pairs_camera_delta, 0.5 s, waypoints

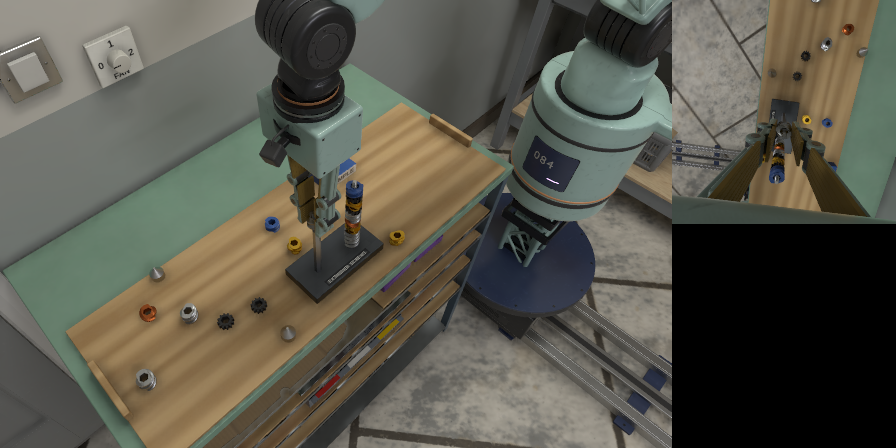R -34 -14 836, 0 60 80, -70 -58 43, 28. Camera 858, 0 -60 -80

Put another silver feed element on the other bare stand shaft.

position x=+0 y=+64 z=+86 rotation rx=-0.2 ry=-0.2 rz=+0.1 grip=-8
